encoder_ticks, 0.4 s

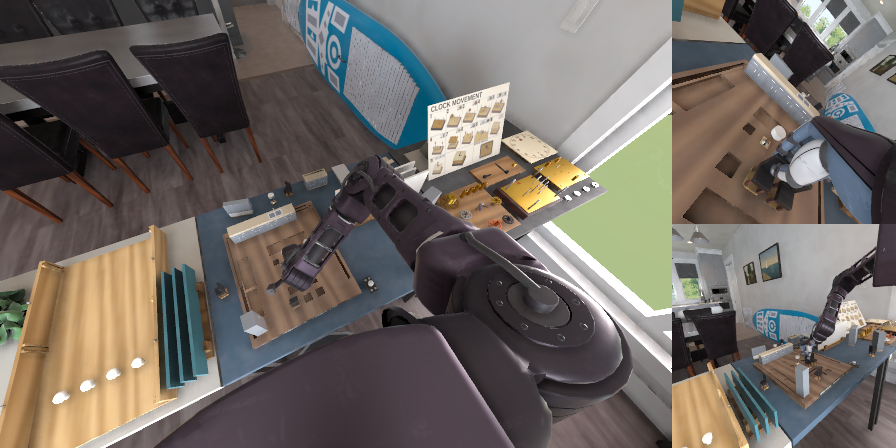R joints 69 15 -132 102 14 -74 126, 415 -22 79, 6 -4 -100, 100 -1 6, 1, tips 13 32 104, 20 46 105, 5 47 105, -9 35 47, -18 35 43. Torso joints 801. Base. Head -25 58. Camera 114 -31 747, 48 -22 -85, -42 -91 0
2833,2216,544,3206,2203,1206,3485,1,13,32,104,20,46,105,5,47,105,-9,35,47,-18,35,43,801,0,0,2048,1765,2707

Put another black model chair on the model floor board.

2826,2216,544,3197,2199,1210,3485,4,13,30,104,20,48,105,6,49,105,-9,36,47,-18,35,43,801,0,0,2048,1766,2707
